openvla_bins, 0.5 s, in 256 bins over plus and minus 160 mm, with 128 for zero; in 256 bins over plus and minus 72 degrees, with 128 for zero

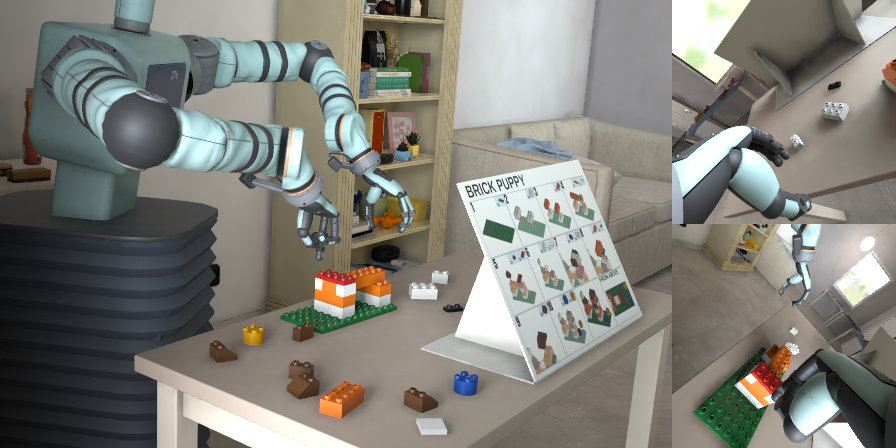R -28 50 1389, -3 98 21, 68 -13 72, 0, tips 18 38 69, 14 43 105, 5 37 64. L 101 3 1699, -5 98 22, -97 -10 24, 46, tips 12 -10 104, 17 -68 105, 3 -68 105. Base. Camera 467, 5 -98 -22

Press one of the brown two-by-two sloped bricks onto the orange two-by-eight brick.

128 128 128 128 128 128 253 124 90 149 132 158 126 127 166 156 128 128 128 128 128 128 145 128 128 128 128 128 128 128 128 128 128 128 128
